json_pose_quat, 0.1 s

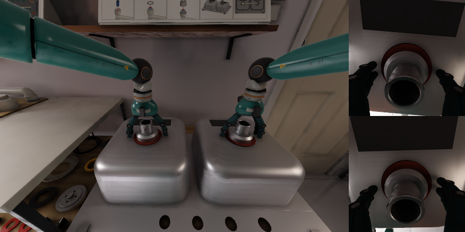R 564 -263 -21, -1 0 -100, 1 -100 0, 125, tips 0 -72 145, 12 70 147, -12 70 146. L 569 106 -23, 2 2 -100, 1 -100 -2, 124, tips 0 71 145, 12 -70 146, -12 -70 147. Base. Head 0 30. Camera 198 0 269, 87 0 -50, 0 -100 0
{"right": {"position": [0.564, -0.263, -0.021], "rotation": [0.000, -1.000, -0.003, 0.007], "gripper": 0.125, "thumb": [0.000, -0.072, 0.145], "index": [0.012, 0.070, 0.147], "middle": [-0.012, 0.070, 0.146]}, "left": {"position": [0.569, 0.106, -0.023], "rotation": [0.012, -1.000, -0.005, -0.012], "gripper": 0.124, "thumb": [0.000, 0.071, 0.145], "index": [0.012, -0.070, 0.146], "middle": [-0.012, -0.070, 0.147]}, "base": [0.000, 0.000, 0.000], "head": [0.000, 0.522]}

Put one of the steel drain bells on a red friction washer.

{"right": {"position": [0.564, -0.263, -0.019], "gripper": 0.124, "thumb": [0.000, -0.071, 0.145]}, "left": {"position": [0.569, 0.106, -0.022]}}
